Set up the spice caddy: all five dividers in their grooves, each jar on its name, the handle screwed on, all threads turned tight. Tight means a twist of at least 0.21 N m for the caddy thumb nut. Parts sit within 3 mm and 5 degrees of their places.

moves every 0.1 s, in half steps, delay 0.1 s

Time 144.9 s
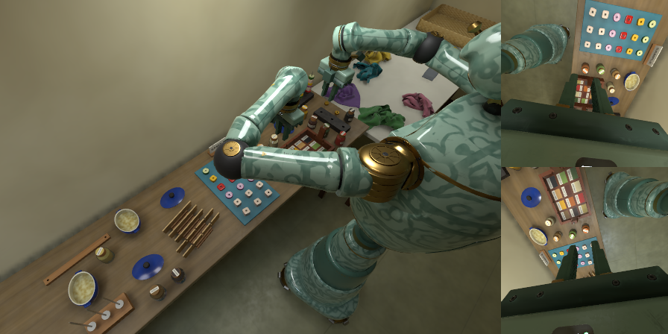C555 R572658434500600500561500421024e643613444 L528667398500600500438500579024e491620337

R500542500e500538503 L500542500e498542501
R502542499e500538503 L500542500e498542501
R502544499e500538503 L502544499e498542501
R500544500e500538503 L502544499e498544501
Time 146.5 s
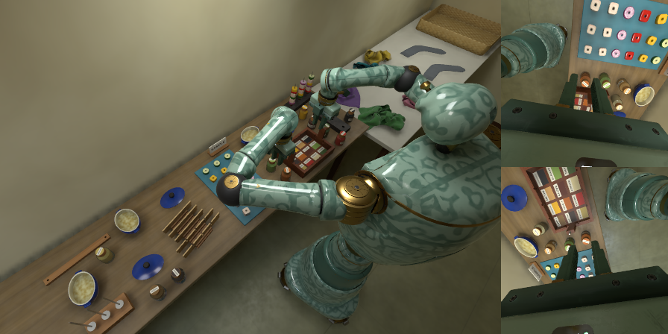C555 R572695434500600500561500421024e643646447 L528704398500600500438500579024e489657338

R500540500e499538506 L503540500e497542502
R502534499e499532506 L502534499e497536502
R502538499e501532507 L502538499e497538502
R502538499e501534507 L502538499e497538502
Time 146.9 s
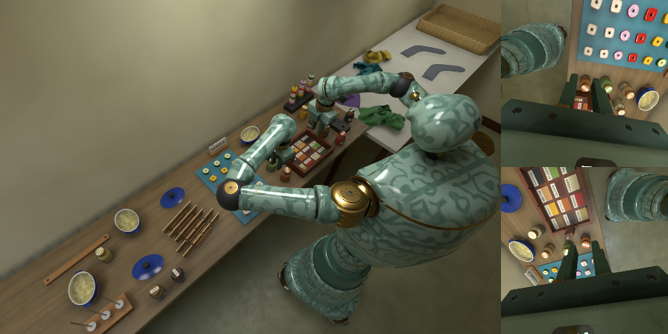C555 R572702434500600500561500421024e643652448 L528711398500600500438500579024e489664338

R500536500e501532507 L500536500e497536502
R500536500e499532508 L500536500e497536502
R500540500e499536508 L500540500e497538502
R500534500e499530508 L500534500e497534502
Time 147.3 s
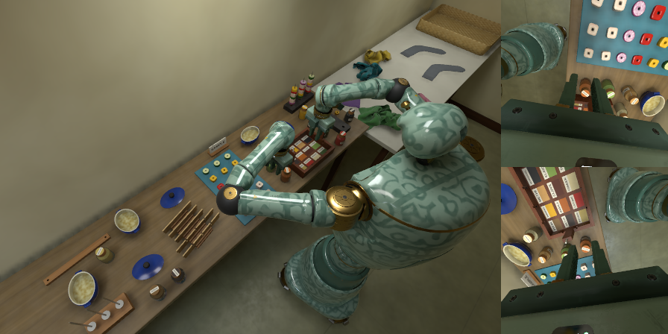C555 R572711434500600500561500421024e643659450 L528720398500600500438500579024e488672339

R502532499e499528508 L502532499e497534502
R502534499e499530508 L502534499e497536502
R500532500e499528508 L502532499e497532502
R500532500e499528508 L500532497e495532504
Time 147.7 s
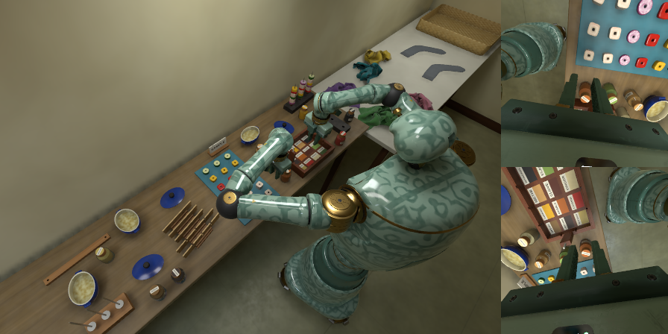C555 R572720434500600500561500421024e642667452 L528729398500600500438500579024e487681339

R502534499e499530508 L499534498e495538504
R500532497e499528508 L500532500e495536504
R500526497e499522508 L502528499e495532504
R502520499e499516506 L502522499e495526504
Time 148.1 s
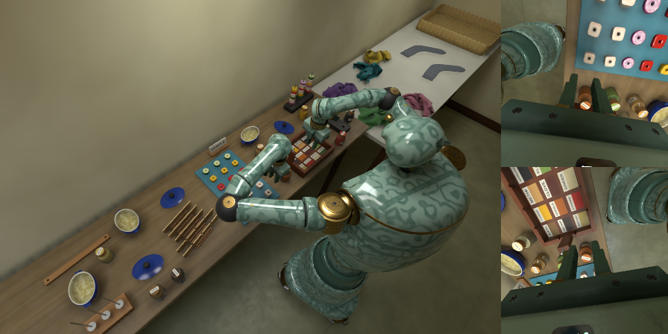C555 R572726434500600500561500421024e642672453 L528735398500600500438500579024e486688340

R502514499e501508504 L500514500e497516502
R500508497e501502502 L502506499e498508501
R500502497501500502500
hold
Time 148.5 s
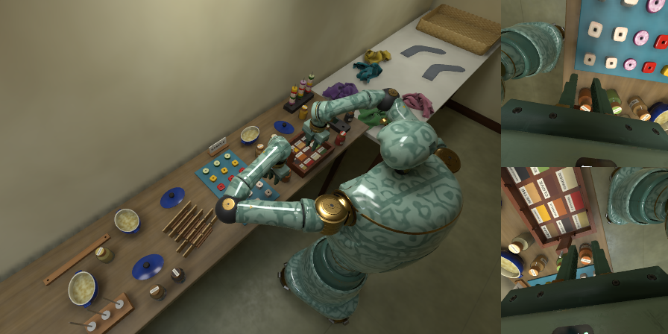C555 R572728434500600500561500421024e642674454 L528738398500600500438500579024e486691340

hold
hold
B500501500
B500505502
B501511505
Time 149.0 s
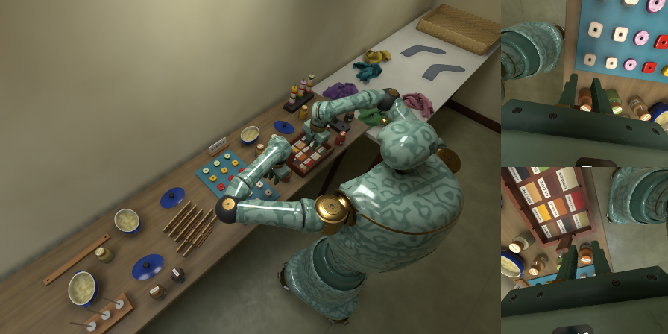C555 R572728434500600500561500421024e642674454 L528738398500600500438500579024e486692340

B502518508
B502524510
B502530512
B502535515
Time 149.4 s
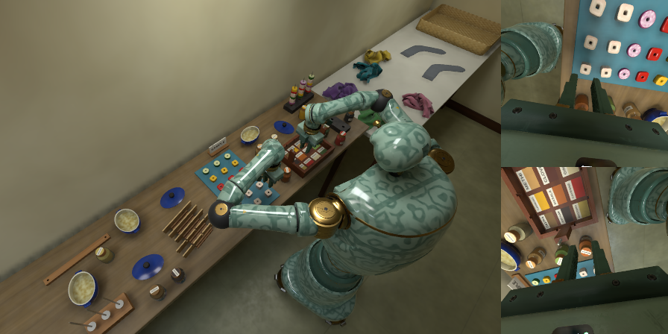C555 R563729431499600500563500422024e633674452 L520738393500600500437500577024e479692335

B502540517
B503545518
B503549520
B503552522
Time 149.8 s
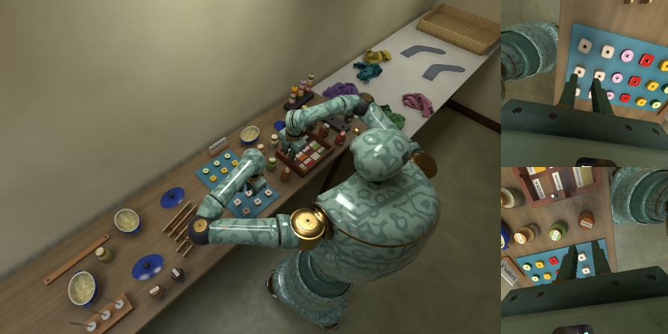C555 R543728421499600500567500426024e611674446 L501738382500600500433500574024e463692321

B503554523
B503555523
B503556523
B504556523
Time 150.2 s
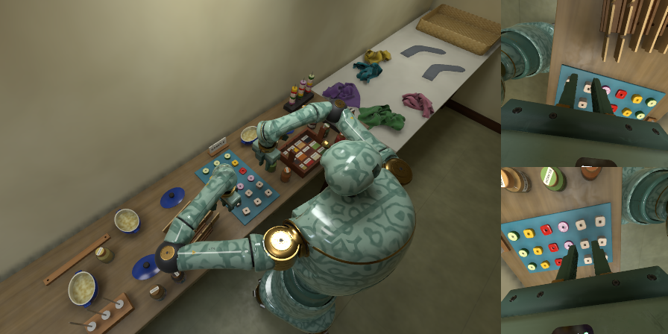C555 R512729404500600500573500431024e574674433 L474738361500600500427500569024e438692295

R500500500 B504555523
B503554523
B503552522
B503549520
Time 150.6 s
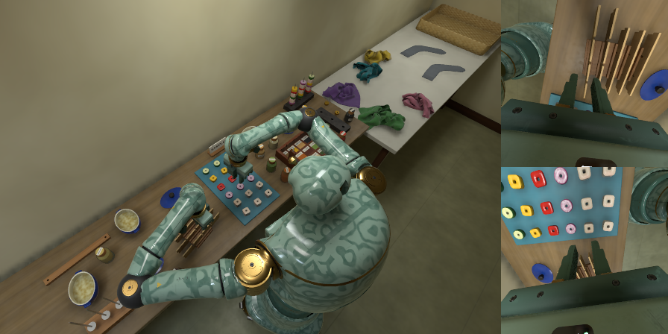C555 R485729387500600500577500436024e546674420 L450738342500600500423500563024e419692273

B503545518
B502541517
B502536515
B502530513
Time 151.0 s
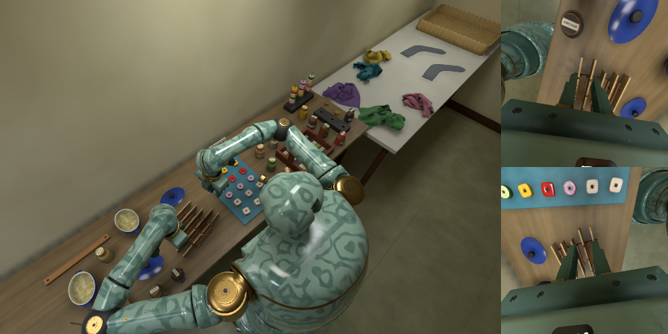C555 R467729373500600500580500440024e529674411 L434738327500600500419500559024e409692260

B502524510
B501518508
B501512505
hold
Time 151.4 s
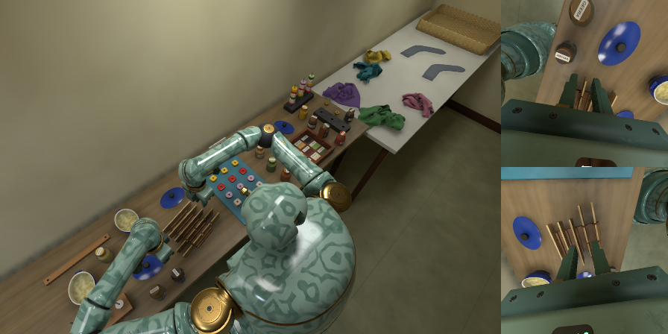C555 R455729363500600500582500443024e515674403 L424738316500600500417500556024e401692247

hold
hold
hold
hold
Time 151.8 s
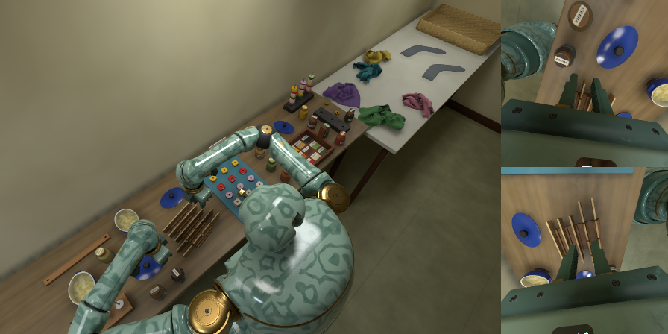C555 R454729363499600500582500443024e515674403 L423738315500600500417500556024e401692247

hold
hold
R495524491
R485552478
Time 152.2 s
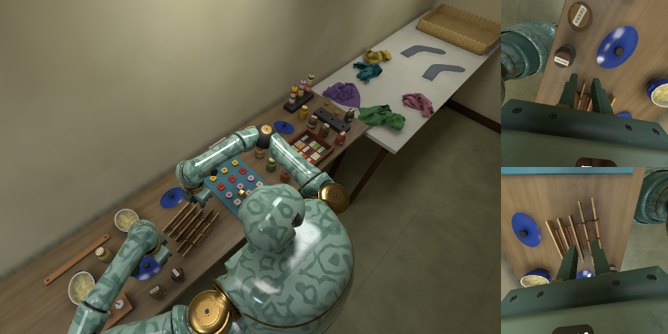C555 R454729363499600500582501443024e514676403 L423738315500600500417500556024e401692248

R480570472
R478580469
R478584469
R479582471
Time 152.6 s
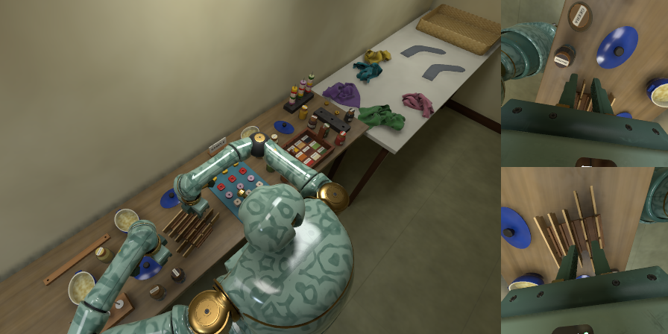C555 R450746357500600500582500443024e508687398 L423738315500600500417500556024e401692248

R485576478
R490568487
R496558495
R502546499
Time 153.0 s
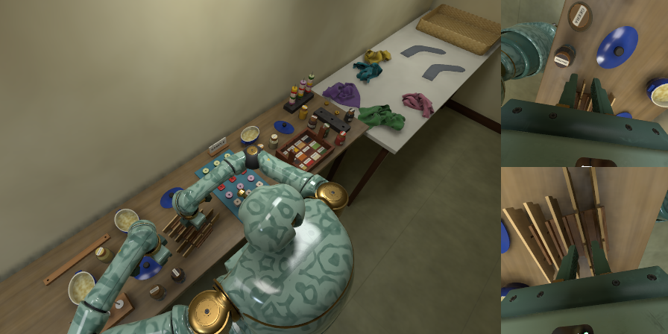C555 R447760353500600500582500443024e506696395 L423738315500600500417500556024e401692248

R502528499
R500508500500500500500
hold
hold
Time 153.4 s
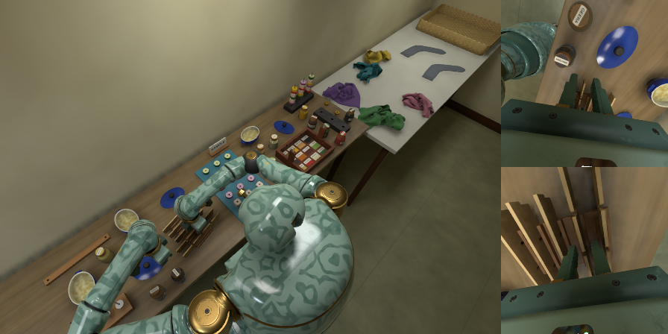C555 R447767353500600500582500443024e506700394 L423738315500600500417500556024e401692248

hold
hold
R502498499
hold
hold
R500498500500500500476
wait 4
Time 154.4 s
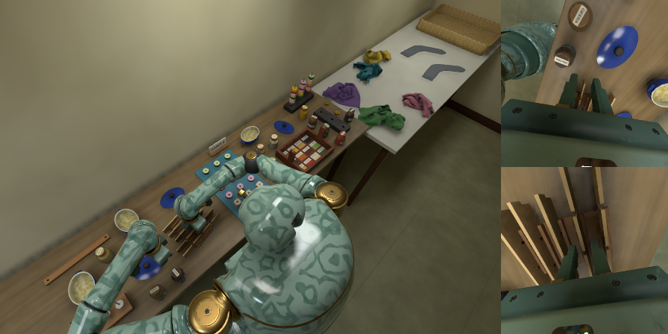C555 R447767353500600500582500443024e506700394 L423738315500600500417500556024e401692247

hold
R503494500
R503466500
R502432499
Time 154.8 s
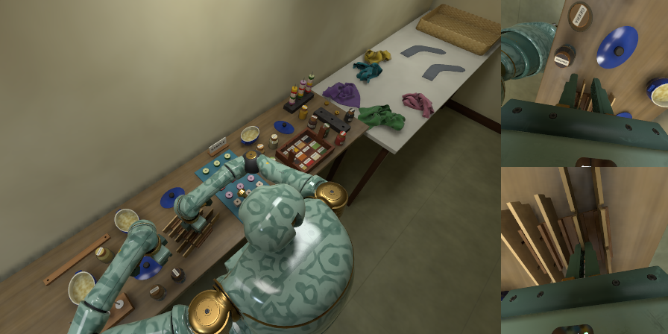C555 R447765353500600500582500443004e506698395 L423738315500600500417500556024e401692247

R500408500
R505400503 L504500502
R522408518 L521502517
R541422536500502500500 L540504532
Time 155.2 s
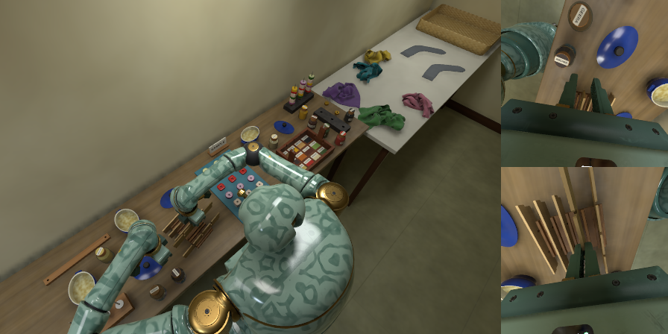C555 R447748353499600500582501443004e506687396 L423738315500600500417500556024e400692248

R560448557 L557506546
R572474568499504498500 L565508553
R577488572 L566510555
R580490572500504497500e587500558 L565510553
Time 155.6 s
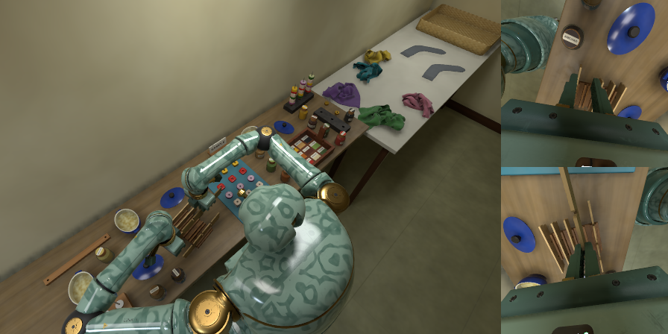C555 R461736366499600500581501441004e523678410 L436740326499600500417500556024e399692269

R580490572500504497500 L558508544
R578492573500504497500 L543504532
R578492573502504499500 L524502517
R580492572502506499500
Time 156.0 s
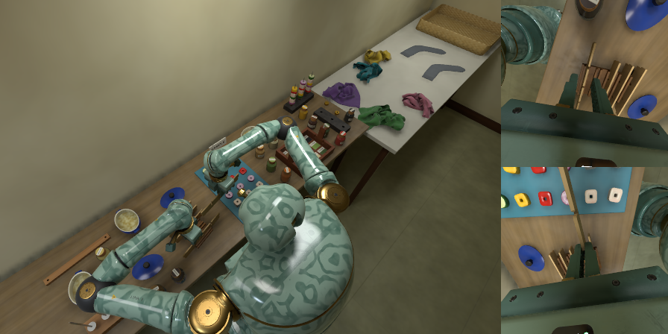C555 R476734380500600500580500440004e538678418 L447741335499600499417500556024e400692281

R580490572
R580490572499504498500
R578492573499504498500
R578492573502504499500
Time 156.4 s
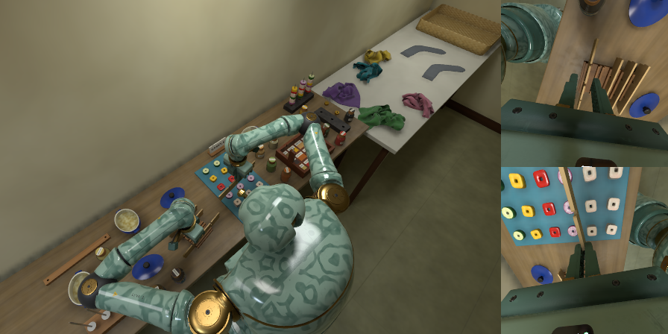C555 R495731398499600499577500437004e566679424 L447742336500600500417500556024e400692282

R578490573502504499500
R580490572502506499500
R581492573
R580492575500504497500
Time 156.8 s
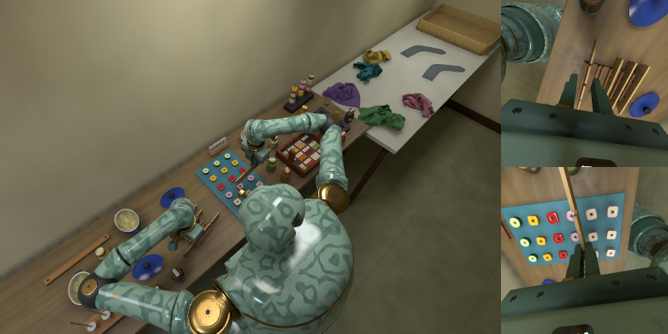C555 R510729412499600500575501434004e582680423 L447742336500600500417500556024e400692282

R578492573500506497500
R578494573
R580496572502504499500
R580496572502504499500
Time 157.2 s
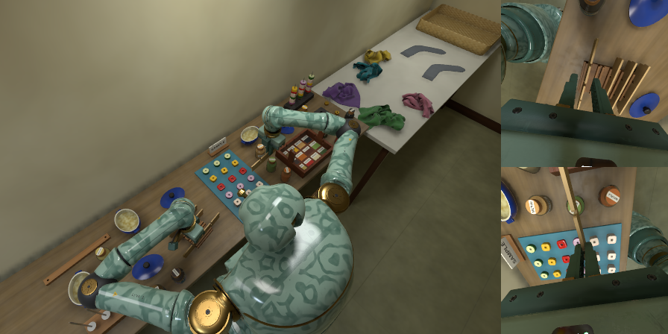C555 R529727430500600500573500432004e601684416 L447742336500600500417500556024e400692282

R580498575502504499500
R578500573499506498500
R579500570
R580500572502504499500
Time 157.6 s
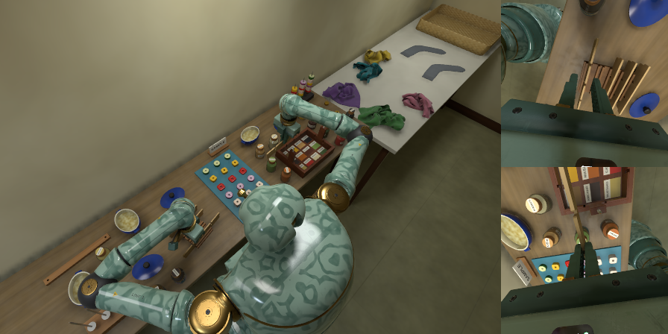C555 R544727444500600499571500430004e608685413 L448742336500600500417500556024e400692282

R581502573502504499500
R578504573502504499500
R573518570502506499500
R566536560
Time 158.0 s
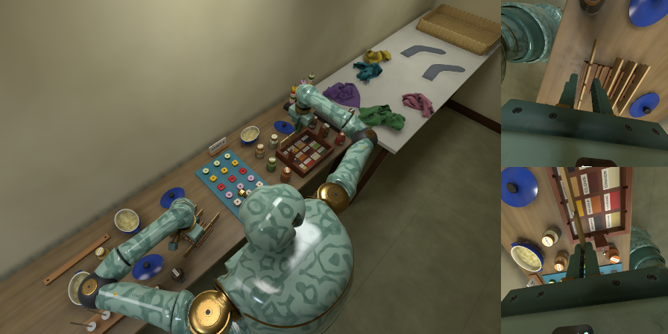C555 R561727460500600499569500428004e612686410 L448742336500600500417500556024e400692282

R544566539
R519590518
R507588505
R500572500
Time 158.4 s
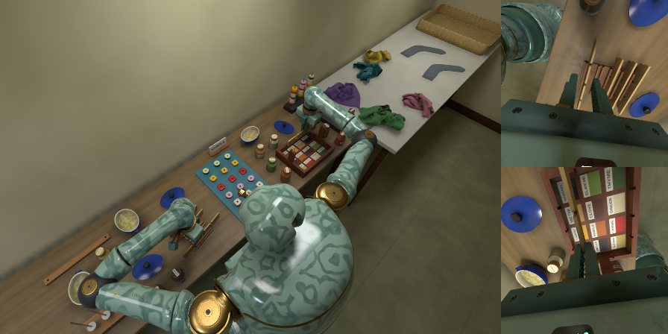C555 R570741469500600499568499426004e612689410 L448742336500600500417500556024e400692282

R499542498
hold
hold
hold
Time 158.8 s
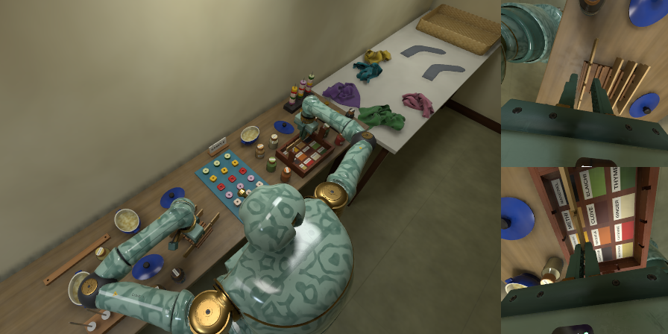C555 R570751469500600500568500426004e612691410 L448742336500600500417500556024e400692282

hold
R508502491 L506518518
R514506486497502502500 L514536537
R513514490 L519548549502502499500
R506518495497500502500 L519556553
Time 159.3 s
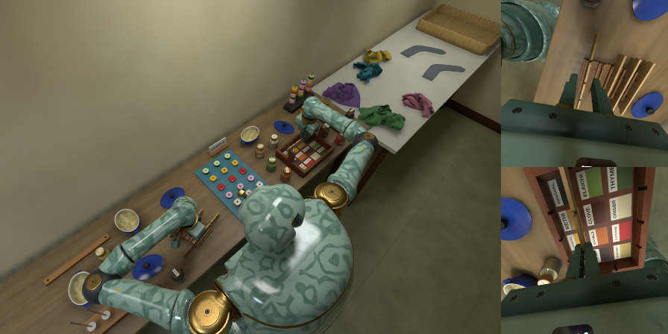C555 R572751468499600499567500426004e614691409 L449746340500600499417500556024e401695286

R500520497498500504500 L515560539e520556532
R502518499498500504500 L510560523
R503512500 L505554509
R503504500 L503544500
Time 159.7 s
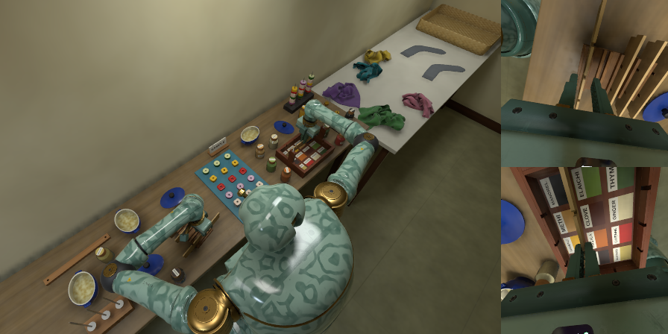C555 R573756467497600497567500426004e614691408 L452759349500600499418501557024e406706293

R502502503 L502526499
R505502503
R503504500503500498500
R502508499503500495500
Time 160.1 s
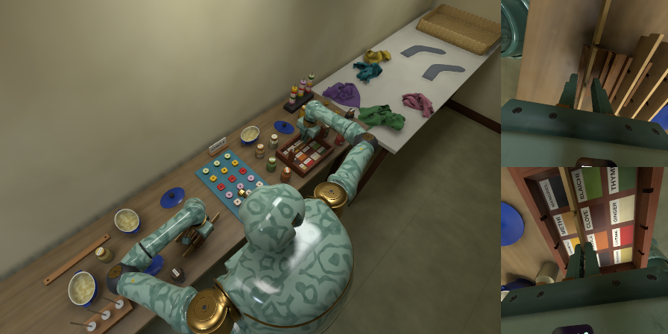C555 R573757468496600497567500426004e614691409 L452765349500600500418500557024e407711293

R499514498503500495500
R499518498505500496500
R499516498
R500512500
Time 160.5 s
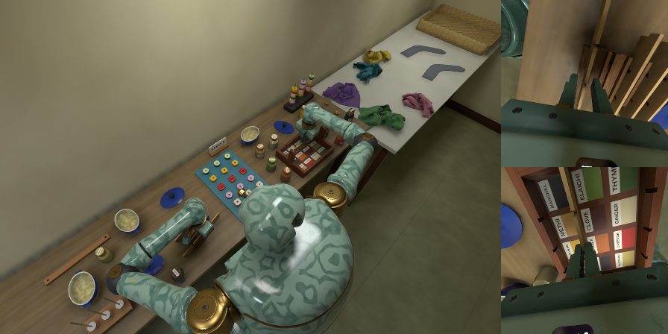C555 R573760467500600500567500426004e614692409 L452765349500600500418500557024e407711293

R500508500
R498504501
R497502502
R495502504
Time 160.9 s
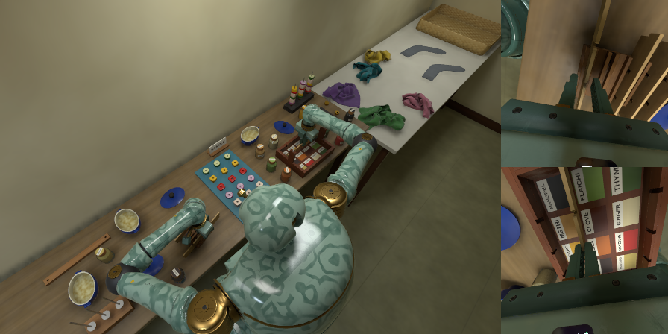C555 R573762468500600500567500426004e613692409 L452765349500600500418500557024e407711293

hold
R498500504
R497500505
R495500504
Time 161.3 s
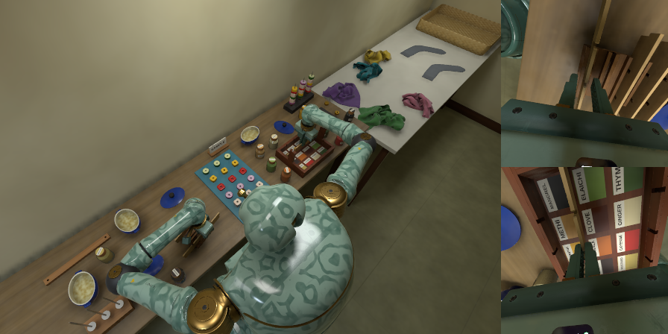C555 R573762468500600500567500426004e612693410 L452765349500600500418500557024e407711293

hold
hold
R499500496
R499500493
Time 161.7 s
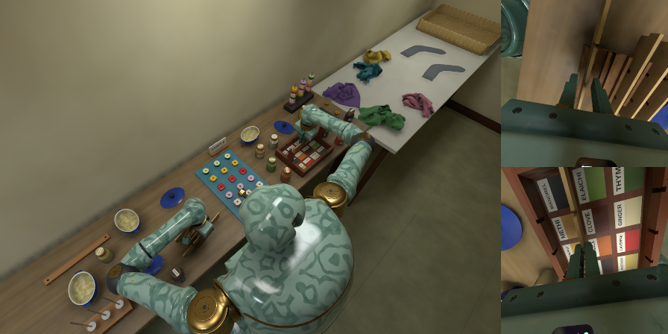C555 R572762469500600500567500426004e612693410 L452765349500600500418500557024e407711293

R501500492
R502502493
R502508496
R503514498
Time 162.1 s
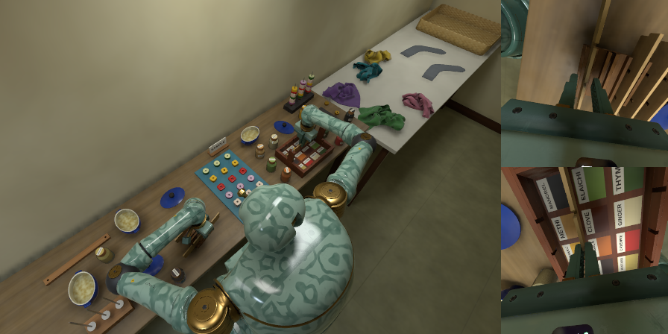C555 R572763468500600500567500426004e613693409 L452765349500600500418500557024e407711293

R503518498
R504520499
hold
hold
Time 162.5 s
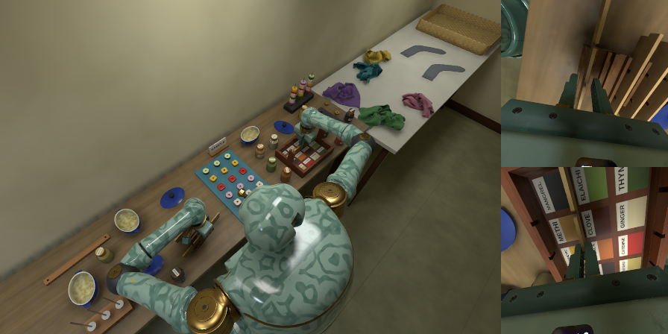C555 R572767468500600500567500426004e613693410 L452765349500600500418500557024e407711293

R502502499
hold
R502502499499500498520 L500500500500500500476
hold
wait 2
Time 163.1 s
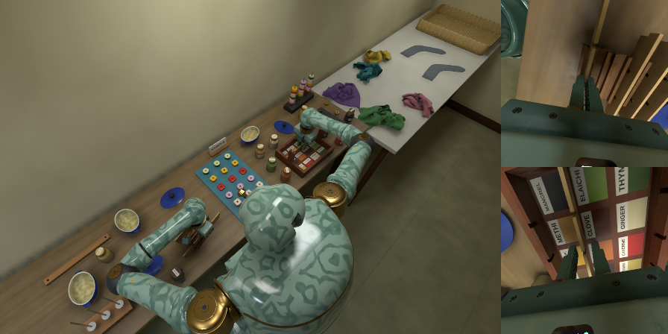C555 R572767468500600500567499426024e612694410 L452765349500600500418500557004e407711293

R502492499 L500492497
R502464499 L499466498
R499432498 L500436500
R492410493 L499416498
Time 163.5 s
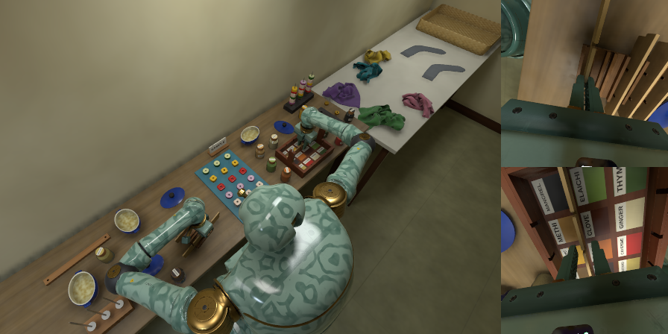C555 R573764468500600500567499426024e613693409 L452762349500600500418500557004e406709293

R483402488 L495404497
R463412476500498500500 L485406484e488432489
R442424462500496500500e494482505 L474414470498504501500e484442467
R425442450 L457432450498508501500
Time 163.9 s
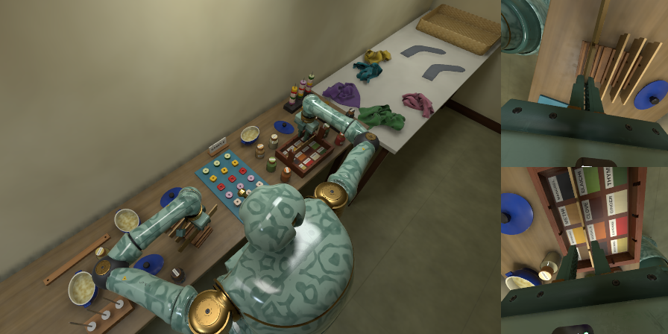C555 R568744465500600500568500426024e614690408 L451742347500600501418500557004e403694293

R417460443500496500500 L445450434500508500500
R412478440 L439462426499508498500
R409488440497496500500 L437468427497510500500
R410498441497496500500 L437468427498510501500
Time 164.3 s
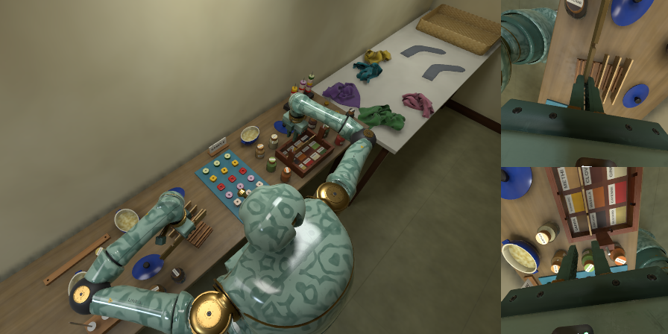C555 R548735452500600501570500428024e608687413 L438729332501600501422500563004e399685270

R410504441500496500500 L436468426498510501500
R409504440500496500500 L436468423498510501500
R409504440498494501500 L438468424498510501500
R412506440 L436468426498510501500
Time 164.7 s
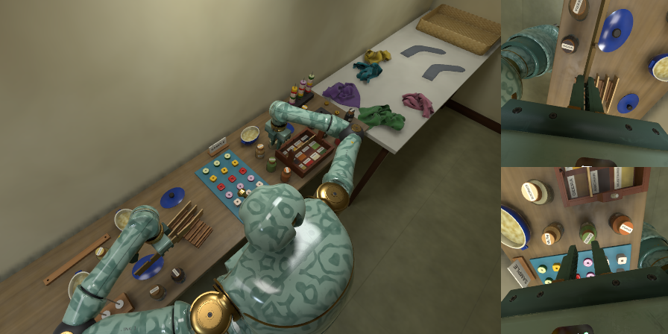C555 R531735440501600501572500430024e599687418 L427723318500600501427500568004e400684252

R413506442500496503500e431488522 L437470427497508500500
R411504443501496502500 L446474435497508500500
R411504443500496500500 L457480450498506501500
R410506441498496501500 L476488473
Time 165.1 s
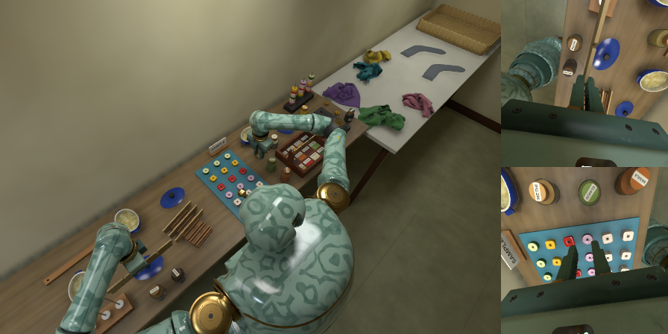C555 R511736427501600501574500433024e583685423 L414716302501600501432500573004e405683234

R410504441498496501500 L493496491
R411504443498496501500
R411504443501496502500
R412504440501494502500
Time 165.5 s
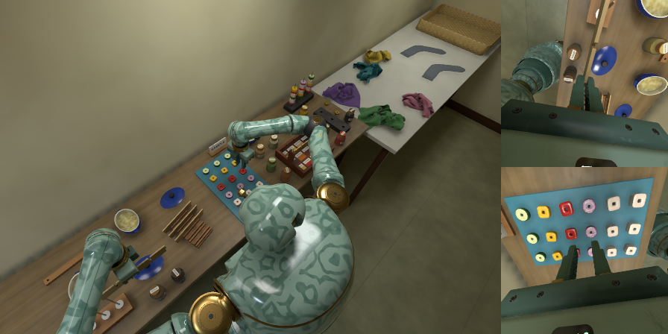C555 R491738414501600500576499435024e563683424 L411715299500600500432500574004e407683231

R413504442
R411506443498496501500
R411504443
R410504441501496502500
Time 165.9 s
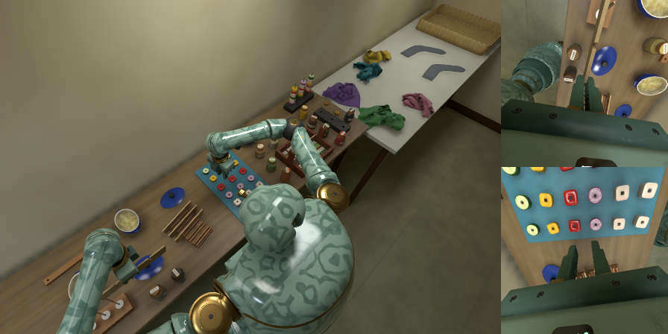C555 R471739401501600500578499438024e541683420 L411715299500600500432500574004e407683231

R410504441501496502500
R411504443500496503500
R411504443500496503500
R411504443501496502500
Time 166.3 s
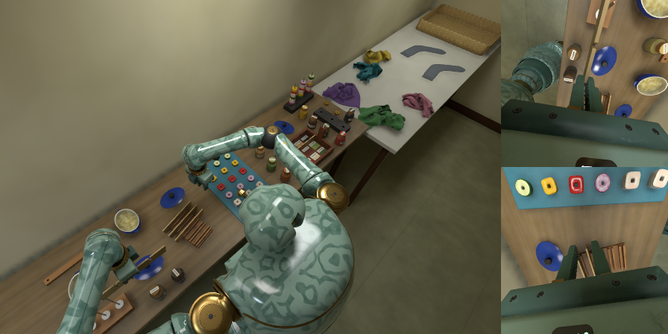C555 R451740388501600500580499440024e520684409 L411715299500600500432500574004e407683231

R412504444501494502500
R423504451
R440504463500498503500
R467500480
